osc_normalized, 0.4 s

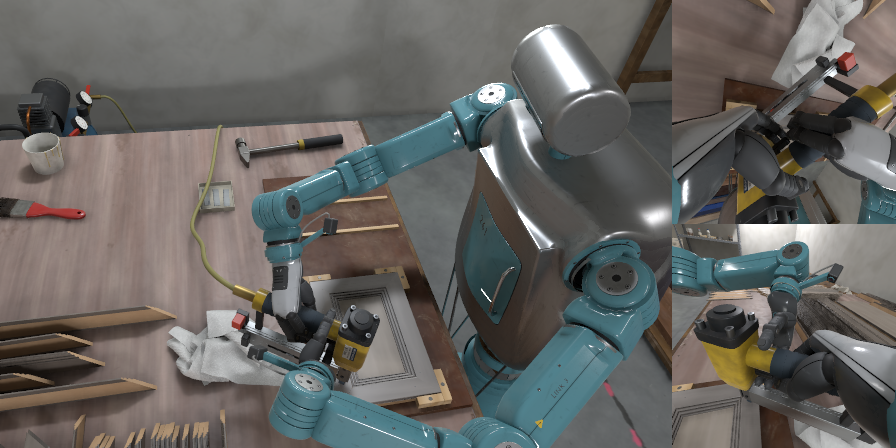R 509 109 959, -48 27 -83, 53 85 -3, 0, tips 13 44 122, 18 53 123, 5 51 121. L 490 125 980, -49 -87 0, -2 2 100, 66, tips 16 -7 124, 21 -88 125, 4 -88 125. Base. Camera 645 662 1784, -19 -69 -70, -98 19 8

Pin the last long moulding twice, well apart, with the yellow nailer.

[0.007, -0.005, -0.041, 0.000, 0.000, 0.000, 1.00, 0.000, 0.000, 0.000, 0.000, 0.000, 0.000, 0.000, 0.000, 0.000, 0.003, -0.005, -0.105, 0.000, 0.000, 0.000, -0.30, 0.000, 0.000, 0.000, 0.000, 0.000, 0.000, 0.000, 0.000, 0.000, 0.000, 0.000, 0.000]
